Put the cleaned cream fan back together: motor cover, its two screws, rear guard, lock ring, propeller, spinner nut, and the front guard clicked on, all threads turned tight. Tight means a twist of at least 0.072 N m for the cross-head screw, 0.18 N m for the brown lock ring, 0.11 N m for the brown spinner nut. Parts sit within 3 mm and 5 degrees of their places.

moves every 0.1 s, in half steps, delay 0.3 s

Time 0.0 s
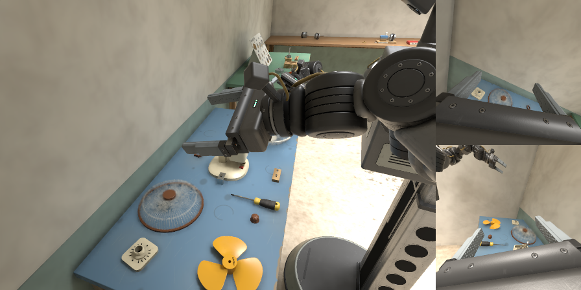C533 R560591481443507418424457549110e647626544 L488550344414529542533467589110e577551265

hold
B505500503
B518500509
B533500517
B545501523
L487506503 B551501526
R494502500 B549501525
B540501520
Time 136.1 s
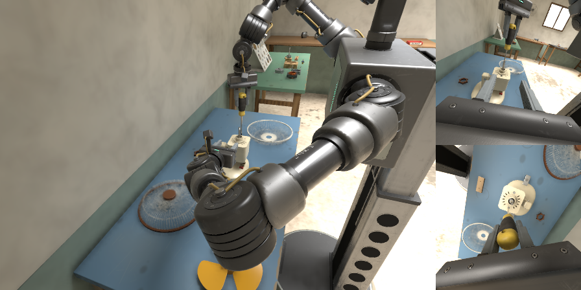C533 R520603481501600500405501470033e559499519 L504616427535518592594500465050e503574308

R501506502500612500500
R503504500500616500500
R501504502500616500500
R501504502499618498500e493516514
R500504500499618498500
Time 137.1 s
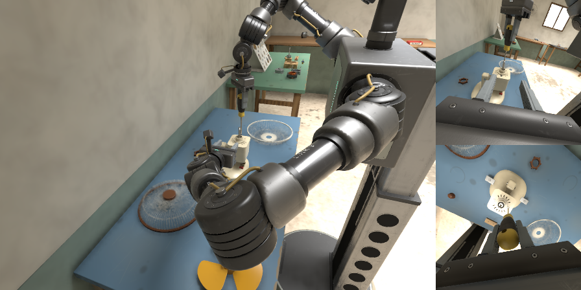C533 R520604481500600500470500595033e557505523 L504616427535518592594500465050e503574308

R500504500499618498500e494514508
R500504500499618498500
R500504500499616498500
R500504500500618500500
R500504500499616498500e495514507
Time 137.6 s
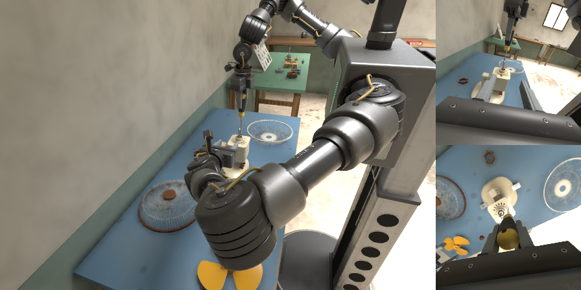C533 R520604481500600500566500575033e556508526 L504615427535518592594500465050e503574308

R500504500499616498500
R500504500500616500500
R500504500500616500500
R501504502499616498500e494516508
R501504502499618498500
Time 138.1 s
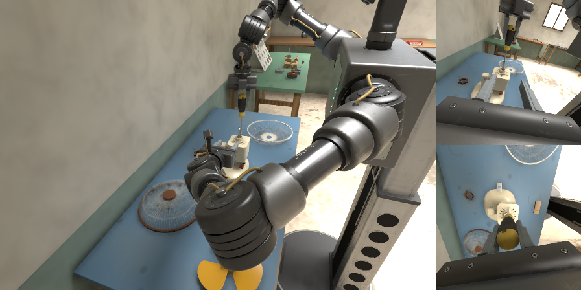C533 R520604481500600500598500482033e554512528 L504616427535518592594500465050e503574308

R501504502499618498500
R500504500499608498500e495514504
R500504500499570498500
R500504500500530500500
hold
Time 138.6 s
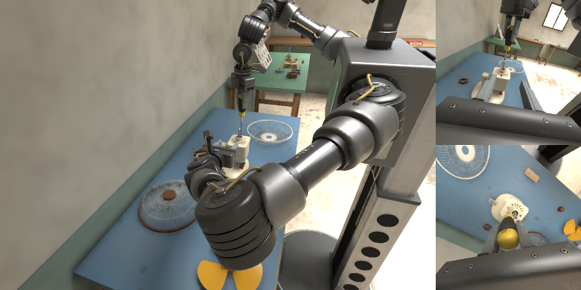C533 R520604481500600500537500407033e553516530 L504616427535518592594500465050e503574308

hold
R500498500
R500492500499494498500
R500490500500456500500
R502494499500414500500
R503498500500392500500e505486493
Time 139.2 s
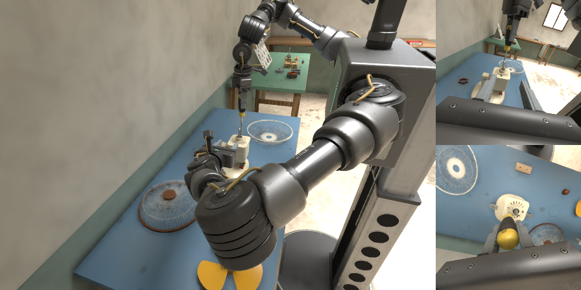C533 R520604481500600500516500401033e553516530 L504616427535518592594500465050e503574308

R501500502500386500500
R501498502500386500500
R500500500500386500500e505484490
R500500500500386500500
R500498500500386503500
